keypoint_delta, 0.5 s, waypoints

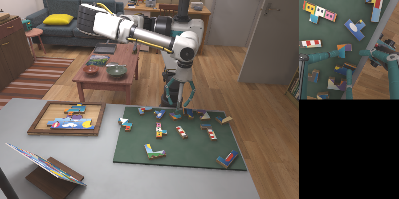R 152 552 739, -1 100 0, 17 0 99, 58, tips 0 -35 199, 31 18 199, -30 18 199. Base. Camera 615, 2 58 82, 100 -4 0

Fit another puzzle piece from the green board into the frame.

R555518499521500497485500499t500500500i500500500m500500500 B500500500
